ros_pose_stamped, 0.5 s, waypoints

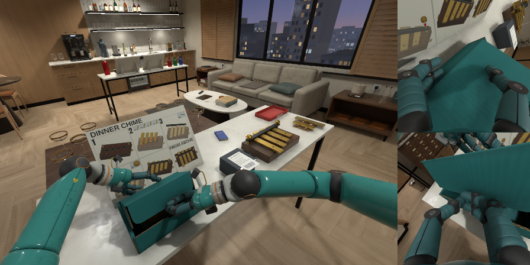R 519 27 910, 54 69 -47, 58 -72 -39, 0, tips 0 -5 145, 12 3 145, -12 3 146. L 665 56 900, 7 -71 -70, -50 -64 59, 80, tips 0 49 146, 12 -48 146, -12 -47 147. Base. Camera 163 134 1366, 75 -45 -49, -53 -85 -4
right_pose: {position: {x: 0.5187, y: 0.0271, z: 0.9101}, orientation: {x: -0.837, y: -0.190, z: -0.397, w: 0.325}}
right_gripper: {position: 0.0000}
right_thumb: {thumb_x: 0.0000, thumb_y: -0.0051, thumb_z: 0.1450}
right_index: {index_x: 0.0115, index_y: 0.0031, index_z: 0.1453}
right_middle: {middle_x: -0.0115, middle_y: 0.0033, middle_z: 0.1463}
left_pose: {position: {x: 0.6646, y: 0.0562, z: 0.8996}, orientation: {x: 0.895, y: -0.224, z: 0.131, w: 0.363}}
left_gripper: {position: 0.0800}
left_thumb: {thumb_x: 0.0000, thumb_y: 0.0493, thumb_z: 0.1456}
left_index: {index_x: 0.0115, index_y: -0.0484, index_z: 0.1464}
left_middle: {middle_x: -0.0115, middle_y: -0.0473, middle_z: 0.1467}
base: {forward: 0.0000, left: 0.0000, turn_left: 0.000}

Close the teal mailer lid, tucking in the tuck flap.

right_pose: {position: {x: 0.5201, y: 0.0277, z: 0.9090}, orientation: {x: -0.837, y: -0.190, z: -0.397, w: 0.326}}
right_gripper: {position: 0.0002}
right_thumb: {thumb_x: 0.0000, thumb_y: -0.0034, thumb_z: 0.1442}
right_index: {index_x: 0.0115, index_y: 0.0047, index_z: 0.1455}
right_middle: {middle_x: -0.0115, middle_y: 0.0016, middle_z: 0.1456}
left_pose: {position: {x: 0.6543, y: 0.0613, z: 0.8959}, orientation: {x: 0.865, y: -0.316, z: 0.168, w: 0.350}}
left_gripper: {position: 0.0803}
left_thumb: {thumb_x: 0.0000, thumb_y: 0.0490, thumb_z: 0.1451}
left_index: {index_x: 0.0115, index_y: -0.0483, index_z: 0.1460}
left_middle: {middle_x: -0.0115, middle_y: -0.0482, middle_z: 0.1467}
base: {forward: 0.0000, left: 0.0001, turn_left: 0.000}
